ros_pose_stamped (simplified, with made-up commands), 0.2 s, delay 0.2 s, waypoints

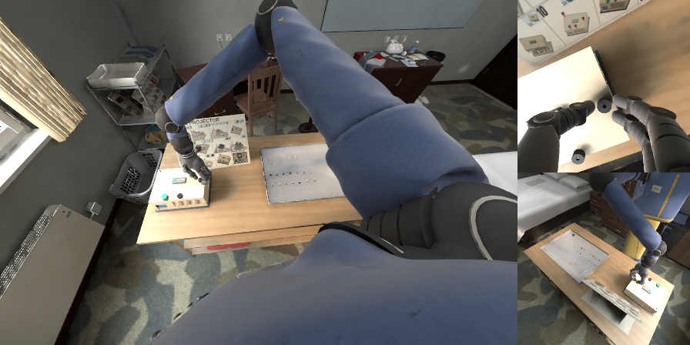R 711 18 926, 0 -1 -100, -71 -70 1, 28, tips 0 -26 176, 15 25 178, -15 25 178. Base. Head -26 53. Camera 126 -36 1645, 54 -26 -80, -43 -90 0
pose: {position: {x: 0.7108, y: 0.0178, z: 0.9257}, orientation: {x: 0.922, y: -0.388, z: 0.002, w: 0.004}}
gripper: {position: 0.0283}
thumb: {thumb_x: 0.0000, thumb_y: -0.0261, thumb_z: 0.1764}
index: {index_x: 0.0152, index_y: 0.0246, index_z: 0.1784}
middle: {middle_x: -0.0152, middle_y: 0.0248, middle_z: 0.1783}
base: {forward: 0.0000, left: 0.0000, turn_left: 0.000}
head: {pan: -0.446, tilt: 0.920}

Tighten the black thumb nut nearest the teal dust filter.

pose: {position: {x: 0.7096, y: 0.0192, z: 0.9265}, orientation: {x: 1.000, y: 0.027, z: -0.001, w: 0.001}}
gripper: {position: 0.0281}
thumb: {thumb_x: 0.0000, thumb_y: -0.0262, thumb_z: 0.1764}
index: {index_x: 0.0152, index_y: 0.0251, index_z: 0.1783}
middle: {middle_x: -0.0152, middle_y: 0.0255, middle_z: 0.1783}
head: {pan: -0.441, tilt: 0.919}
